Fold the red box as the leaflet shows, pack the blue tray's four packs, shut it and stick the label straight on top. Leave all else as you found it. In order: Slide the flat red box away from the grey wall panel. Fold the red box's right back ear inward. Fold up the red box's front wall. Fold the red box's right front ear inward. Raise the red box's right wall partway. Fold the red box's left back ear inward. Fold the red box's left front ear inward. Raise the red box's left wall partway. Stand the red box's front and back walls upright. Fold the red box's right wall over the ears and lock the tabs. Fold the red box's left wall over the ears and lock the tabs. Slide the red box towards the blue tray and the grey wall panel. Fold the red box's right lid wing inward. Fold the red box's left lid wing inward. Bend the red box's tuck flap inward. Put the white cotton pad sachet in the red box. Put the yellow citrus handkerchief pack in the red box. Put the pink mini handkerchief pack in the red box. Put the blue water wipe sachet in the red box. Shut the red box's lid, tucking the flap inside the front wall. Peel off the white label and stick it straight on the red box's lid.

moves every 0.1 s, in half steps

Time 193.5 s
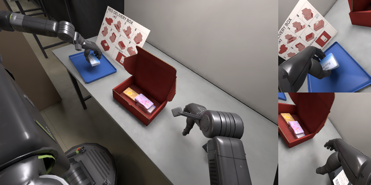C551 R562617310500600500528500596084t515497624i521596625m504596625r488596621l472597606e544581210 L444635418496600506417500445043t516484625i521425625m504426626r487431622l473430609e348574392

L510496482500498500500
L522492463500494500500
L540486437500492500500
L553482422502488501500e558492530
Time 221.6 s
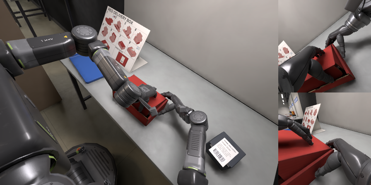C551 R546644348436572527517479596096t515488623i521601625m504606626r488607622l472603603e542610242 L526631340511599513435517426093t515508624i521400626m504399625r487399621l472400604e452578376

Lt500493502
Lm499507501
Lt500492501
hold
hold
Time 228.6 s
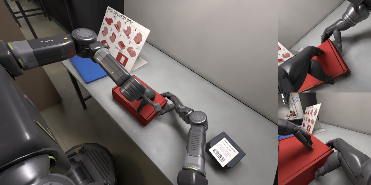C551 R546644348436572526517480596096t515488623i521598626m504606626r488607622l472603603e542610242 L524635338499600499435498424096t515512623i521395624m504394625r487393621l472396602e452581376

Ri500496501
R498498499i500497501
Ri500496501
Ri501495501
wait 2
R510488495500502500500t500507502i500495502m500498500r500498500l500498501 L498492501t500493502i500502501m500500501r500503500l500501501
R523476486500506500500t500512501i500500501m500493499r500492500l500493503 L497476503t500487501i500508501m500507500r500508500l500505503e499484502
R533462474t500515501i500502499m500489500r500488500l500490505 L496452505498502501500t500484501i500512501m500513500r500513500l501508504e496470507
R532452464500504500500t500511500i500507498m500488500r500489500l500489504 L493436508498504499500t500488500i501512500r500512500l501508504e493462510
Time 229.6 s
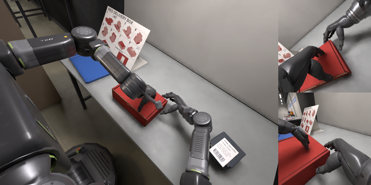C551 R550641346436572528519480596083t515499625i521597627m504599625r488599622l473594607e543608240 L524631339498600498434497424083t515500625i520404626m504400625r487401621l472401605e451578377

R533440447t500511500i500507498m500488500r500489500l500488502e513464458 L486446519499512498500t500489500i501510500m500511500r500513500l501509504
R539430434501502498500t500513500m500488500r500488500l500489501 L477464533499518498500t500487500i500511500m500512500r500513500l500509503
R538432432501504496500t500513500m500488500r500488500l499489500 L471484548501524496500t500487500i500511500m500512500r500512500l500511502
R531444438500508494500t500511500m500488500r500488500l499489500 L468492557502530494500t500488500i500511500m500512500r500512500l500511501
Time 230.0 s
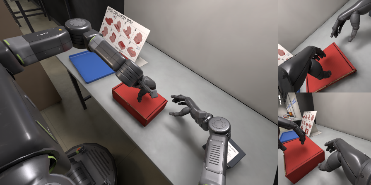C551 R557629334438572529521479596064t515514625i521603625m504584625r488584622l473580609e545601230 L521623344499600498427498432054t515485625i521418626m504415626r487418621l473413609e445574384

R519464451499516489500t500509500m500488500r500488500l500490500 L466498563502532494500t500491500i500511500m500512500r500512500l500511500
R509482463501522484500t500509500m500488500r500488500l500496500 L464498562500532494500t500499500i500505500m500512500r500505500l500510500
R499492470503528478500t500501500i500497501m500499500r500508500l500514500 L462498562500532494500t500498500i500506500m500505500r500505500l500504500
R498494472501530475500t501514497i500488502m500497499r500509500l500512500 L464498562500534492500t500501500i500502500l500504500e412502542
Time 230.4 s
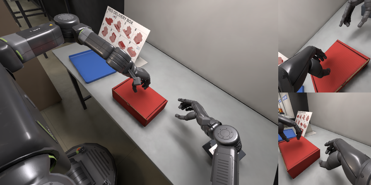C551 R561625327450578537531476592048t515524625i521603625m504571625r488573622l472575610e544596217 L515623357503600498414502449036t515479625i521427626m504429626r487427621l473425610e429576395

R496496472502532473500t500502500i500497500m500496500r500495500l500498499 L464500562502534492500t501490498i500507499m500501499
R496498472502532473500t500501500i500495499m500495500r500490500 L464500562502532492500t500499500i500502500m500503500l499501500
R496498472502532473500i500494498r500489499l500490499 L464500562502532494500t500492498i500505499m500503499l499501500
R496498472501532475500i500490499l500496500 L466498563500532494500t501483496i500509498m500506499
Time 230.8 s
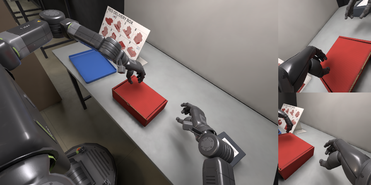C551 R561625321474585546546469583039t515527624i521593626m504568625r488570622l472573609e540589204 L508623369507600498405506470028t515474624i521432625m504430625r487430621l472427610e412576401

R495496475503528478500i500489500l500497500 L467498559500530494500t500502500i500499500m499500500
R494498477503528478500i500487500 L469498555500530494500
R496498478501528477500i500487500 L469498555502530494500m500498501
R497498476501530475500i500488500 L467498559502530494500
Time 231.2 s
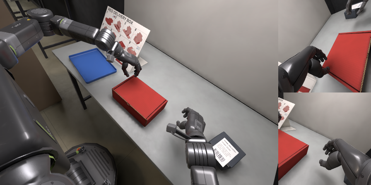C551 R561625317496587550555460573031t515526624i521577625m504568625r488568621l472570609e537585198 L503623380511599497401510490028t515474624i521432625m504431625r487430621l472428610e399577403

R499498475502532473500t500505499i500498500m500498500 L466500563502532494500
R499498475504532474500t502521494i500493498m500494498 L466500563502534494500
R499496477504532474500t500499500i500497500m499500500 L466498563502534492500
R499498477502532473500m500502500 L464498562502534492500
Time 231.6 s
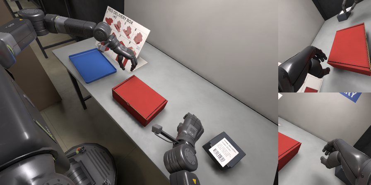C551 R562625312521584549562449560014t516538621i521569624m504564624r488568621l472570609e534587195 L497623392514599495402514512029t515475624i521431625m504431625r487430621l472428610e389579404

R499498477502534473500t499488503i500498501 L464500562502534494500
R501500477502534473500 L466500563502534494500e486514498
R501500477502532473500 L469500562502532494500e496512499
R499502477502532473500 L469500560502532494500
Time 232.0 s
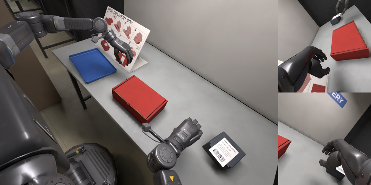C551 R563625307546578543564438545026t515526624i521567625m504567625r488568621l472570609e534593196 L491623404517598492407518533029t515475624i521431625m504431625r487430621l472428610e386582403

R498500479503528478500 L473498548502528494500
R499500483501522484500 L479498535501520496500
R501498490499512489500 L488498519501512498500
R499500496499506496500
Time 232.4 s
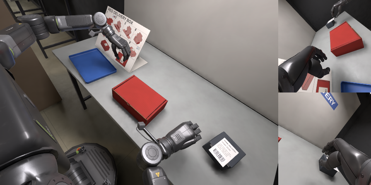C551 R564625303561571535562430535026t515526624i521567625m504567625r488568621l472570609e533600199 L487623412518598490414521546029t515475624i521431625m504431625r487430621l472428610e387584403

hold
R498500499500500500500
L498498499
B500499500
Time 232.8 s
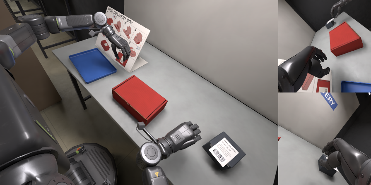C551 R564625303561571535562429535026t515526624i521567625m504567625r488568621l472570609e533601200 L487623412518598490414521547029t515475624i521431625m504431625r487430621l472428610e387584403

B497491500
B492476501
B486461501
B482451501
